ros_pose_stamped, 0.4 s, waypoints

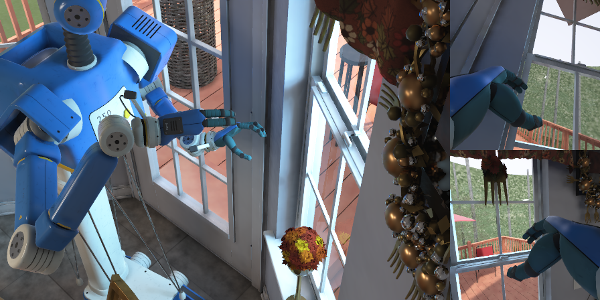R 535 -91 1556, 22 84 -51, 88 6 48, 69, tips 15 5 124, 21 89 125, 4 88 125. L 441 259 1151, 98 -13 -14, -19 -71 -68, 69, tips 15 -6 124, 21 -88 125, 4 -90 125. Base. Camera 1048 -857 2339, -39 61 -69, 86 52 -3
right_pose: {position: {x: 0.5346, y: -0.0907, z: 1.5562}, orientation: {x: -0.503, y: -0.706, z: -0.465, w: 0.177}}
right_gripper: {position: 0.0689}
right_thumb: {thumb_x: 0.0154, thumb_y: 0.0047, thumb_z: 0.1244}
right_index: {index_x: 0.0211, index_y: 0.0887, index_z: 0.1252}
right_middle: {middle_x: 0.0042, middle_y: 0.0884, middle_z: 0.1253}
left_pose: {position: {x: 0.4409, y: 0.2593, z: 1.1505}, orientation: {x: -0.680, y: 0.325, z: -0.625, w: 0.204}}
left_gripper: {position: 0.0686}
left_thumb: {thumb_x: 0.0155, thumb_y: -0.0055, thumb_z: 0.1244}
left_index: {index_x: 0.0210, index_y: -0.0883, index_z: 0.1254}
left_middle: {middle_x: 0.0042, middle_y: -0.0899, middle_z: 0.1252}
base: {forward: 0.0000, left: 0.0000, turn_left: 0.000}

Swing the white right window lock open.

right_pose: {position: {x: 0.5713, y: -0.0466, z: 1.5076}, orientation: {x: -0.469, y: -0.772, z: -0.423, w: 0.071}}
right_gripper: {position: 0.0548}
right_thumb: {thumb_x: 0.0154, thumb_y: 0.0115, thumb_z: 0.1244}
right_index: {index_x: 0.0211, index_y: 0.0813, index_z: 0.1252}
right_middle: {middle_x: 0.0042, middle_y: 0.0803, middle_z: 0.1253}
left_pose: {position: {x: 0.4969, y: 0.2472, z: 1.2169}, orientation: {x: -0.623, y: 0.431, z: -0.597, w: 0.266}}
left_gripper: {position: 0.0553}
left_thumb: {thumb_x: 0.0155, thumb_y: -0.0117, thumb_z: 0.1245}
left_index: {index_x: 0.0210, index_y: -0.0804, index_z: 0.1254}
left_middle: {middle_x: 0.0043, middle_y: -0.0818, middle_z: 0.1252}
base: {forward: 0.0001, left: 0.0001, turn_left: 0.000}
